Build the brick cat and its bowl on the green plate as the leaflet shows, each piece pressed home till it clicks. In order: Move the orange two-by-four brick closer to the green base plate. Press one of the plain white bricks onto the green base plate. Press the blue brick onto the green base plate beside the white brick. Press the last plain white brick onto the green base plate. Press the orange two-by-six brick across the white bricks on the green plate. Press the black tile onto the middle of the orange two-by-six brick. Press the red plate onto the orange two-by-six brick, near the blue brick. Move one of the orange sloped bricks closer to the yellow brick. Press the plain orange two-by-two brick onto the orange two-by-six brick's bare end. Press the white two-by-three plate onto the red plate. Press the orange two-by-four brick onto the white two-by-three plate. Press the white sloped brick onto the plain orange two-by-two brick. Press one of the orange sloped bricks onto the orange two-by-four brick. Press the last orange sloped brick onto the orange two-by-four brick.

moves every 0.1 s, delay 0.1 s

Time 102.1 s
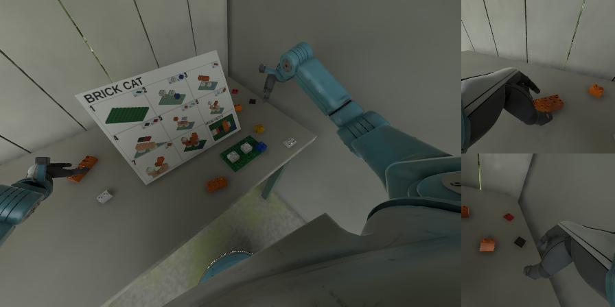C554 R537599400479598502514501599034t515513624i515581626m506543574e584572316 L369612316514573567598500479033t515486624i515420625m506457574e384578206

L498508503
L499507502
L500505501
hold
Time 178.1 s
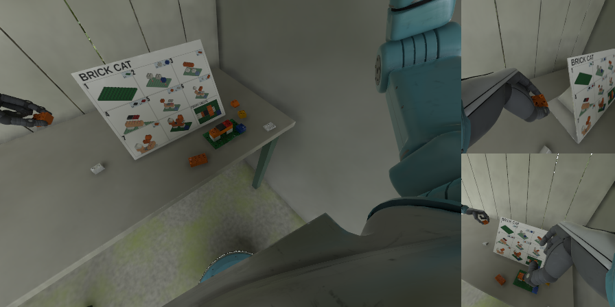C554 R513512351456585470441497580027t516518606i516576608m506544574e582533326 L373572332567569528539500408015t515474624i515434625m507455563e384561237

L553508500500498499500
L554509501500497500500
L554510501500497500500
L554511502500497499500
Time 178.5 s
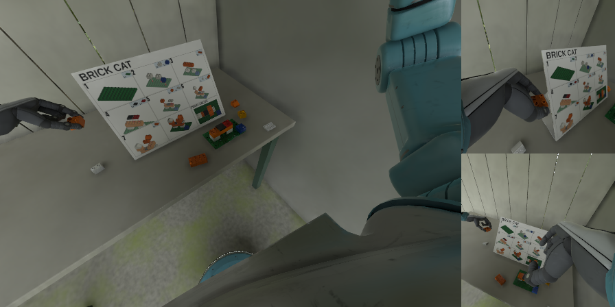C554 R513512351456585470441497580027t516518606i516576608m506544574e582533326 L394575332566569531543500410015t515474624i515434625m507455563e385571230

L554512503500496499500
L554512503500495499500
L554512504500495499500
L553513505499496500500
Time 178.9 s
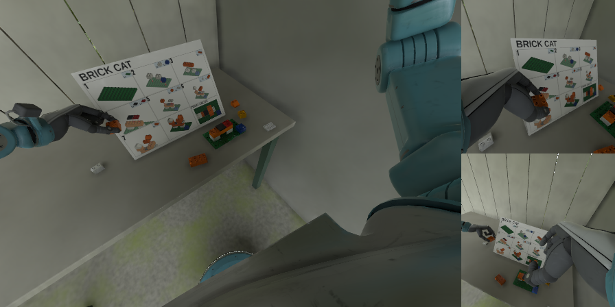C554 R513512351456585470441497580027t516518606i516576608m506544574e582533326 L417581333564569535548499412015t515474624i515434625m507455563e390579229

L553513506499496500500
L553513507500495500500
L552514508500495500500e529515518
L551515510500496500500
